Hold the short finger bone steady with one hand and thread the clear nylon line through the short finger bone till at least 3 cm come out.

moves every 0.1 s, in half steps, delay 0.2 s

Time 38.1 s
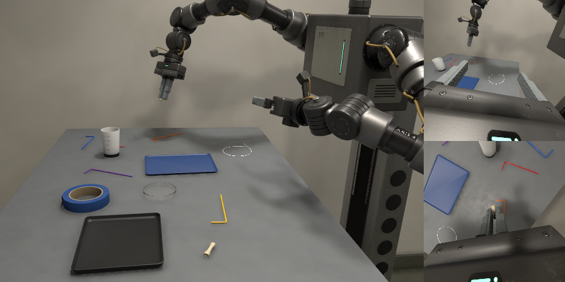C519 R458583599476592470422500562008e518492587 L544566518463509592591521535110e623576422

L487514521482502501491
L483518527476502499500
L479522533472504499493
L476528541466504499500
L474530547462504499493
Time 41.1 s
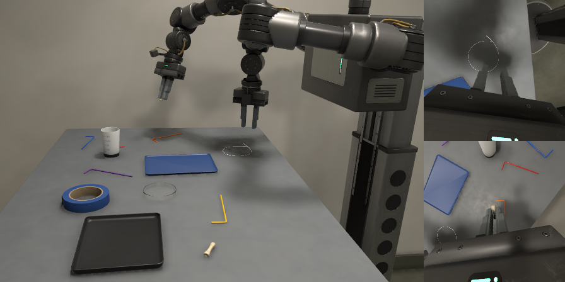C519 R458583599476592469422500562008e518492587 L535600573500600500590500457028e531513516

hold
hold
hold
hold
L502504498e500498498
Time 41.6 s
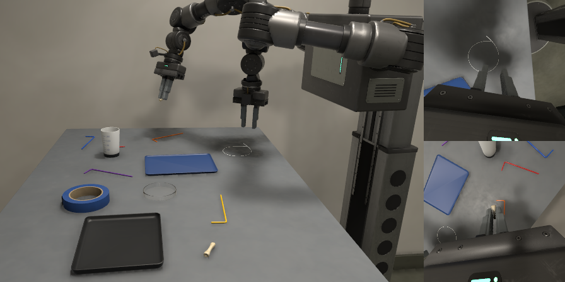C519 R458583599476592469422500562008e518492587 L535600573500600500590500457028e531513516

L502512496500500500497e502492502
L504524492e502492502
L506536492e500496500
L508546488e498512498
L507550486500498498497
L507550486
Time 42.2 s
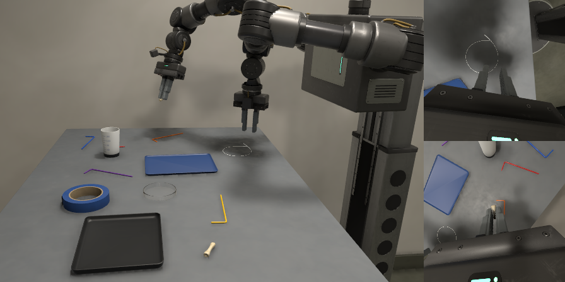C519 R458583599476592469422500562008e518492587 L536605572500600500590500457025e531513516

L506544488
L506532492
L504520496
L502510498
hold
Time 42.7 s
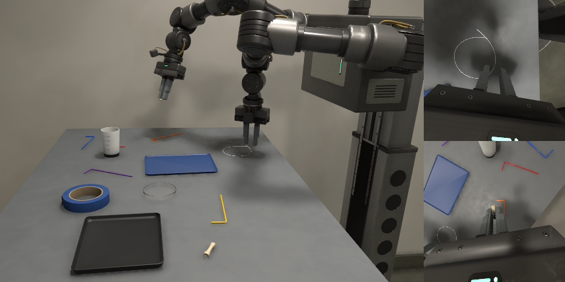C519 R458583599476592470422500562008e518492587 L537615569501600500591499458022e530519515

hold
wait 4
L500504500500500500497
L500510500500500500495
L500520500
L500526500502498502500
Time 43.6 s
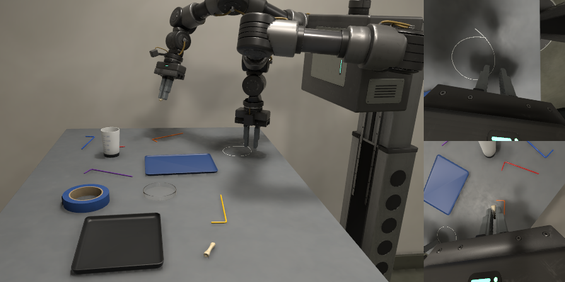C519 R458583599476592470422500562008e518492587 L537617569500600500591499458021e530521515

L500526500
L500522500
L502514500
L500508500
L500506500500500500483
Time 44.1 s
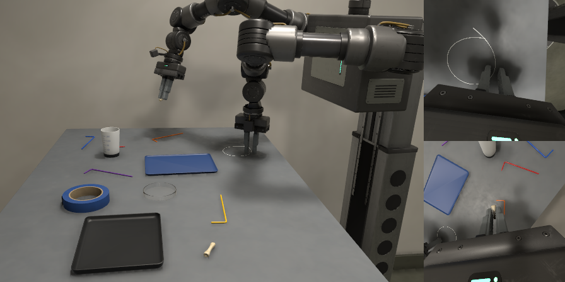C519 R458583599476592470422500562008e518492587 L537622569500600500591500459017e530524515

hold
hold
hold
L498500500500500500505
L500500500
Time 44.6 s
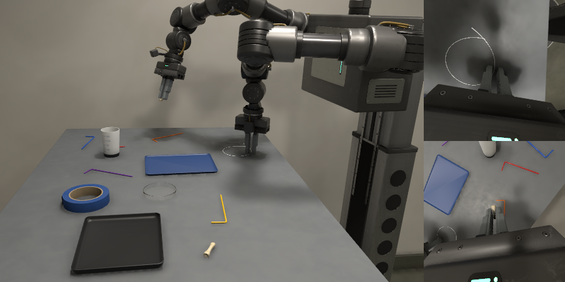C519 R458583599476592470422500562008e518492587 L537622569500600500591500459001e530525516

hold
hold
hold
L500502500500500500493
L500504500
hold
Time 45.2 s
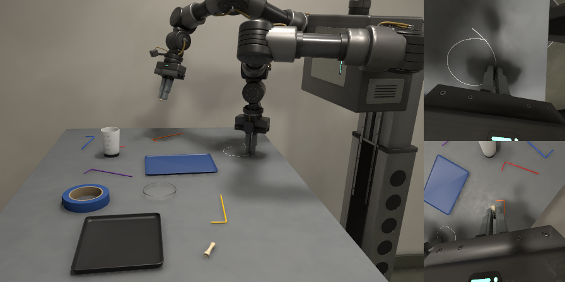C519 R458583599476592470422500562008e518492587 L537622569500600500591500459007e530525516

hold
hold
L500498500
L500488500
L500472500
L502456500
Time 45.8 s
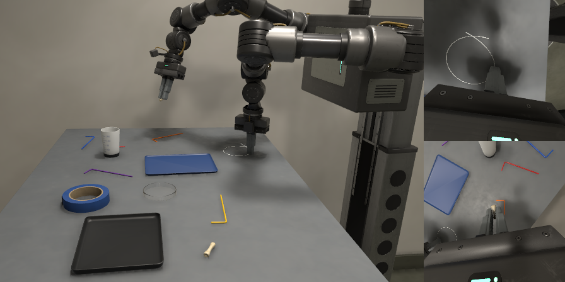C519 R458583599476592470422500562008e518492587 L537622569500600500591500459000e530524516

L502442500
L502436500
L500438500
L500448498
L500460500
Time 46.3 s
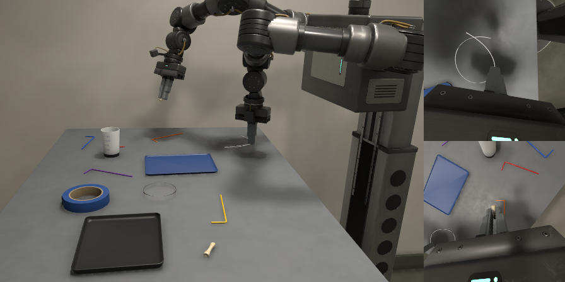C519 R458583599476592469422500562008e518492587 L538610569500600500591500459000e531514514

L500474500
hold
L500496500
hold
hold
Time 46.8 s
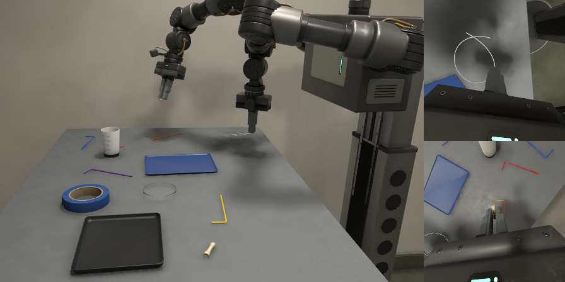C519 R458583599476592470422500562008e518492587 L537603569500600500591500459000e531510513

hold
R504500498500498500500 L500500498502500500500
R508500498500494502500e502490504 L500498496
R512500496500490504500e502486506 L500496494504500496500
R518500493500484504500e504484506 L500494492506500494500
R526502491500478506500 L500494490510500494500
R534502489498472506500 L499494486512500492500
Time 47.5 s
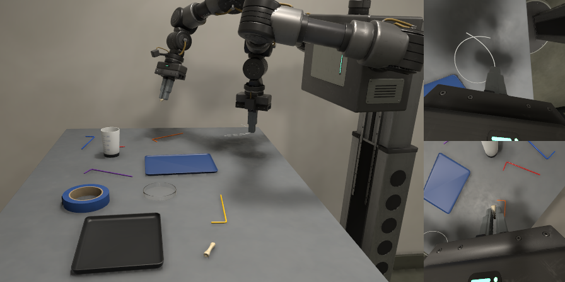C519 R459583599476592468419499559008e518490588 L537602568502600502591499459000e531510510

R539502485498468508500e506488500 L499490482512498490500
R543502484498462510500e506480508 L501488480514498487500
R547504484498460512500e506482506 L501488480516500487500
R549504484496458512500e504482510 L499488478516500487500
R551504482497458514500e503480514 L499486478515500485500
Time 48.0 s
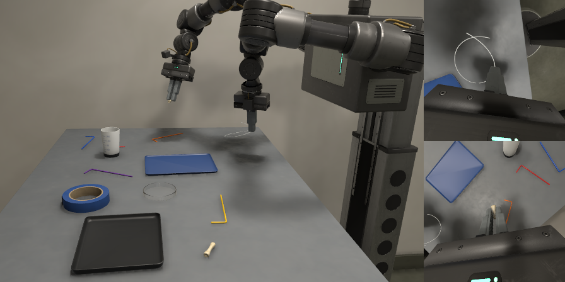C519 R468583596479590462407493536008e520487588 L537600564510599512591496459000e531512497

R549502482497460514500e502484510 L499486478515498485500
R549502484497460514500e502486510 L499486478515500485500
R549502484497460514500e501482518 L499486478516500487500
R551504482497460516500e501484520 L499486478516500487500
R549502482495460518500 L499486480518498487500
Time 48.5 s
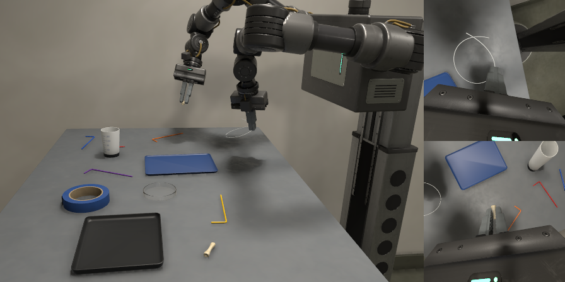C519 R480584592483586453402482504008e521483591 L537597559521595524591491459000e532515482

R549504484495460518500 L499488480515498485500
R549502484495460518500e495494516 L497486478515500485500
R551504482495460518500e495486526 L495488482514500487500
R549502484495462518500e495488524 L495490486512500490500
R551502484495462520500e495498516 L496492492510500492500
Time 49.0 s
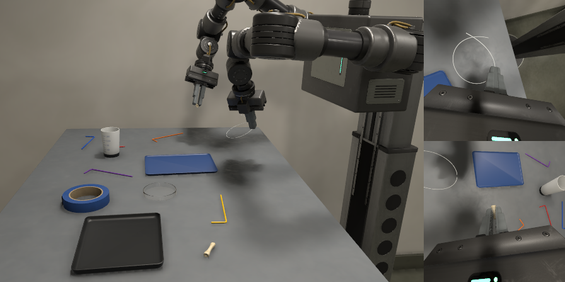C519 R492585587487582444410467473008e520481594 L536594554531588536590486458000e535519470

R549502484493462522500 L492492496508500494500
R549502482493464522500 L490494500506500494500
R547504484493466520500 L488496504
R547502482493468518500 L486498509
R545502484495472518500 L486500511
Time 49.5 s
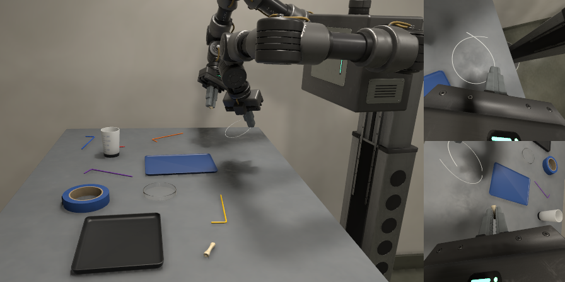C519 R504585583491577437429450450008e518481597 L535592553536583542589484457000e536520468

R539500485495476516500 L486500511
R533502485496482512500 L490500510
R526502487496486508500 L490500508
R520500489 L492500506
R514500493500496502500
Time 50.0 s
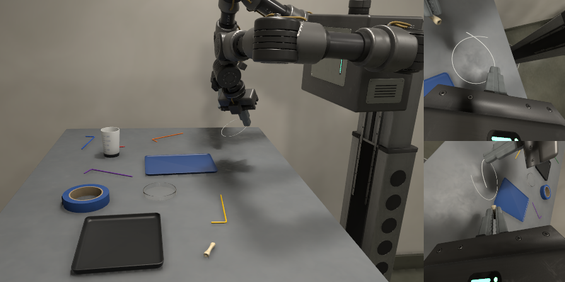C519 R513586580494573432447440440008e517483598 L532592555536583542589483457000e535520471

R510500494 L498500502
R504500496500498500500
hold
hold
R500500502
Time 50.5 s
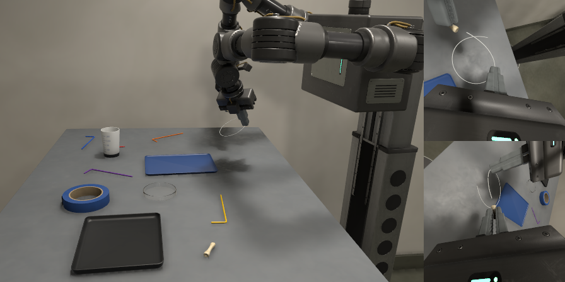C519 R516586578495573432450439438008e518483597 L531592556536583542589483457000e535520472

hold
hold
hold
L496500500
L494500500500502498500
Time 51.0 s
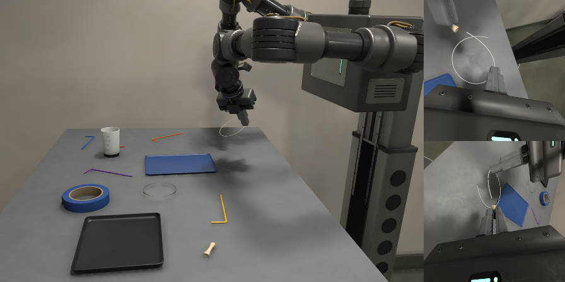C519 R516586578495573431451439438008e517483597 L531592556536583542589483457000e535520472

L490500500498506498500
L488500500496508496500
L484500501496510496500
L484500501496510496500
L488500498496508498500
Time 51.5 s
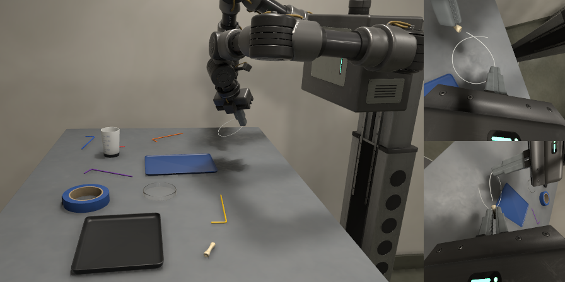C519 R516586578495573431450439438008e517483597 L528592556540583539586481453000e533518476

L492500498498506500500
hold
hold
hold
hold
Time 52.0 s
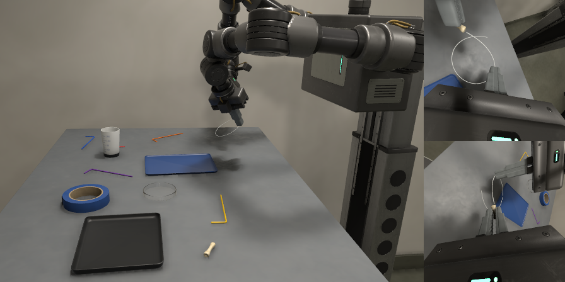C519 R516586578495573431450439438008e517483597 L526592556542583536584479450000e533516480

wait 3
L500502500
L500502500500502500500
L498502502500504500500
L498502502500504502500
L498502502502504502500
L498502500502504502500
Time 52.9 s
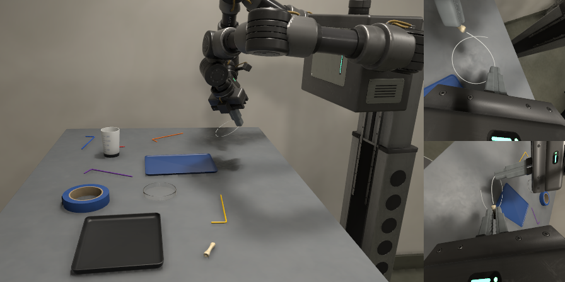C519 R516586578495573431450439438008e517483597 L526593556543583535583480448000e532516481

L496502500
L496500502500502502500
L496500504
L496498504
L496500504
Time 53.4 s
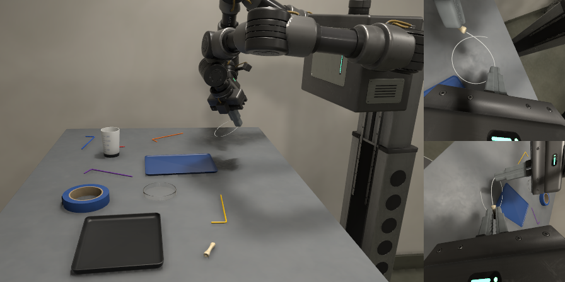C519 R516586578495573431450439438008e517483597 L525593556542584535582481446000e532516482

L496500504
L496500504
L494498506
L490498512500498500500
L489496518500494498500
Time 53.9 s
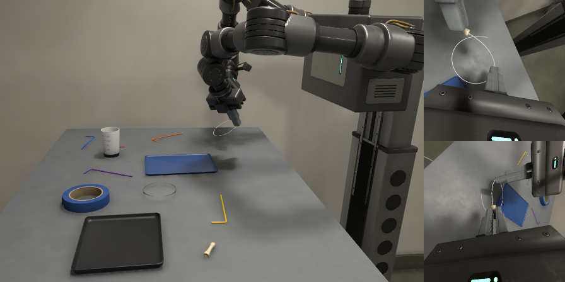C519 R516586578495573431450439438008e517483597 L524593557542584535582481446000e532516483

L489496520500490498500
L491494522500484496500
L493494524498480496500
L495494526498474494500
L497492526496470492500
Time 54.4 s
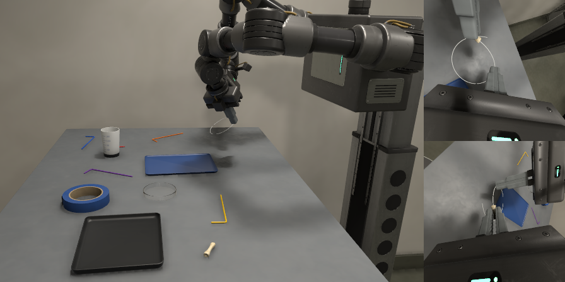C519 R516586578495573431450439438008e517483597 L521592562541583539586479454000e531517486

L499492524496466488500
L497492524493466486500
L497492524491464486500
L495490524491464486500
L497490522491466484500
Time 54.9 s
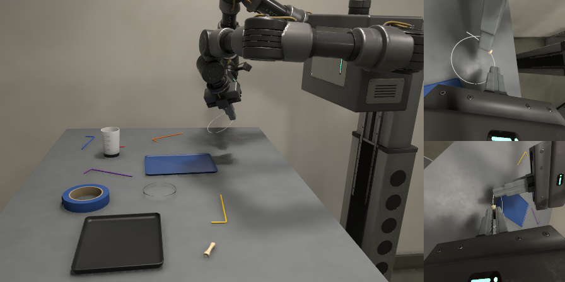C519 R516586578495573431450439438008e517483597 L521590568537581545593469480000e531521486

L495492518493470486500
L497496514494478490500
L498498508496488496500
hold
hold
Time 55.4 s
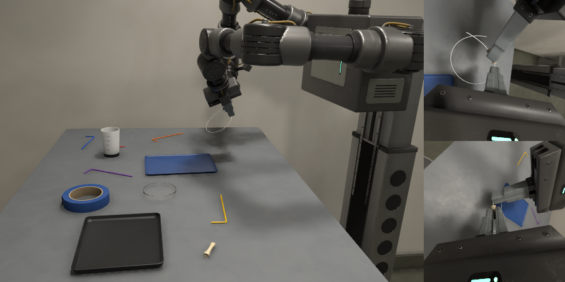C519 R516586578495573431450439438008e517483597 L520588572534581548592460503000e531523487

hold
R500500500500500500520
hold
hold
L500500500
hold
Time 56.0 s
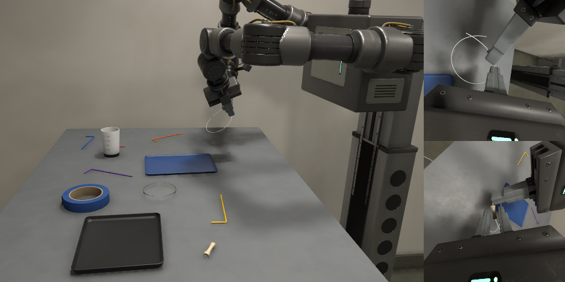C519 R516586578495573431450439438028e517483597 L520588572534581548592460503000e531523487

R500492506
R501484514
R495468530e507462540
R490454548e512448558 L502502500498498500500
R478438565e521436567 L506512502494498504500
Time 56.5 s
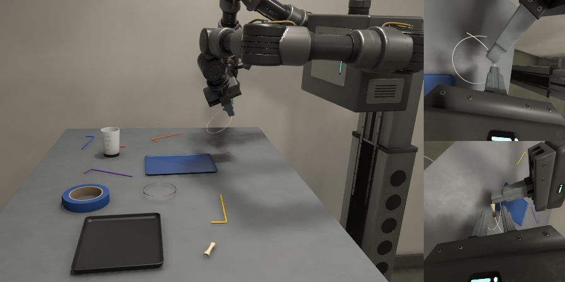C519 R516584580495573431451439438028e518482598 L520588572534581548592460503000e531523487

R471432575e526436565 L512522502486498509500
R469436569 L518536503478496513500
R472450557 L524548501471494517500
R481468537 L528558503467494521500
R489484518 L530558501465494523500
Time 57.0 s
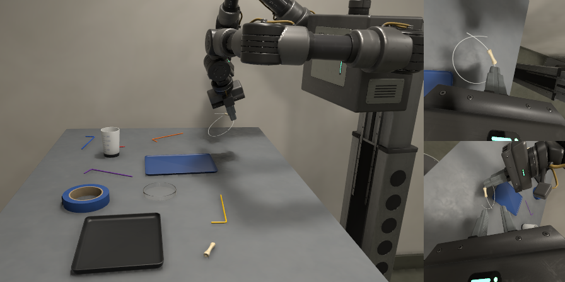C519 R509569596495573431451439438028e523467615 L523595573526589538594468510000e530523491

L530560501465494523500
R498498500 L530558501465492523500e499488580
L526556501467494521500e501482586
L524552501471494519500e505486586
L518548501478496513500
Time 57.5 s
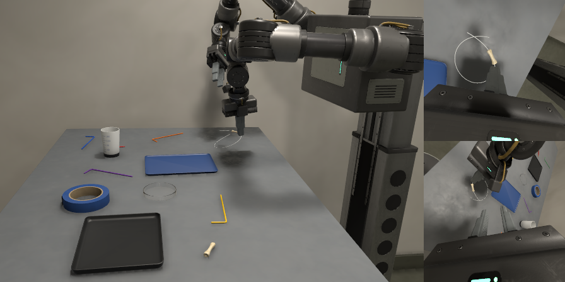C519 R508567599495573431450439438028e524465616 L530609573507599512597490521000e530521507

L512544500486498509500
L504536498492498504500
L502532498
L502522500
L502514500
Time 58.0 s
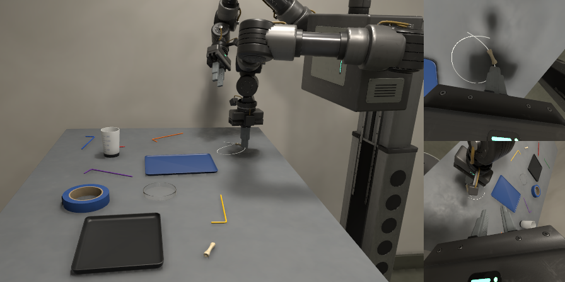C519 R508567599495573431450439438028e524465617 L532619573500600500597500524000e531524518

L500508500
L500504500
hold
hold
hold
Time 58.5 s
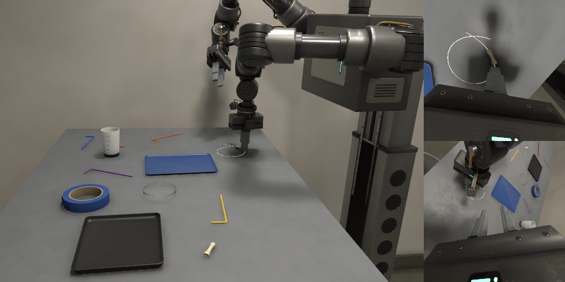C519 R508567599495573431450439438028e524465617 L532621573500600500597500524000e531526518

L500498500500500500518
hold
hold
hold
hold
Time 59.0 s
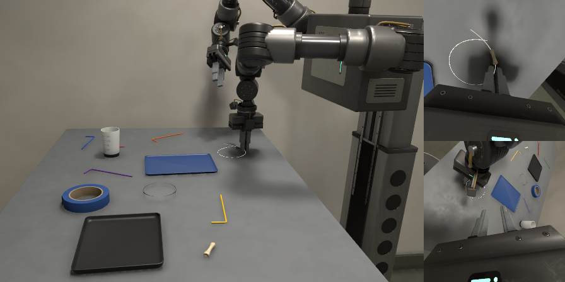C519 R508567599495573431450439438028e524465617 L532621573500600500597500524012e531526518

L500492500
L500480500500500500509
L502456500
L502434500500500500512
L500418500e506424496
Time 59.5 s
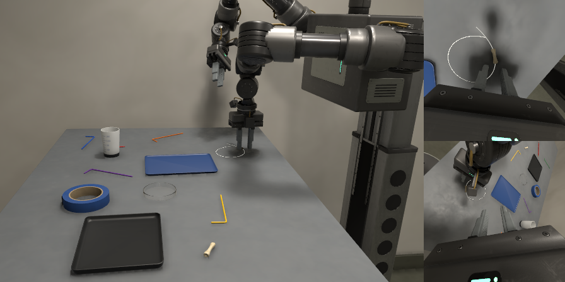C519 R508567599495573431450439438028e524465617 L532617573500600500597500524027e531523518

L500414498500500500505e510412496
L502428498e510428494
L502448500e508456496
L500474500
L500488500500502500500
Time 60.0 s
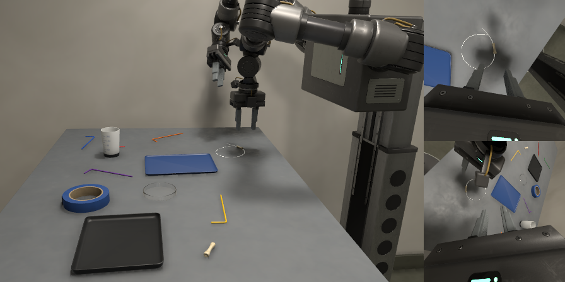C519 R508567599495573431451439438028e524465617 L533601573500600500597500524044e532509517

hold
hold
hold
hold
hold
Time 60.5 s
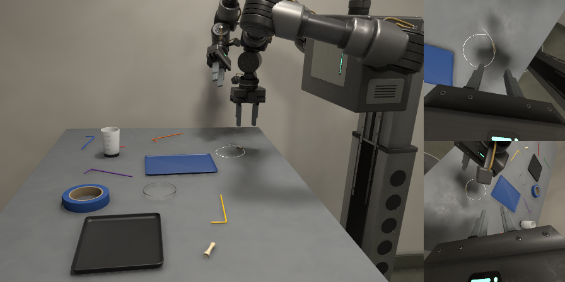C519 R508567599495573431451439438028e524465616 L533598573500600500597500523044e533506516

hold
hold
hold
L500500500
hold
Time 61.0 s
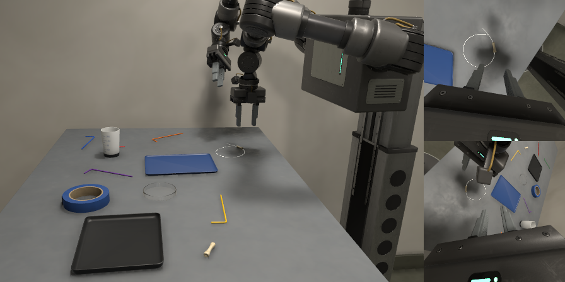C519 R508567599495573431450439438028e524465616 L533598573500600500597500523044e533506516

done
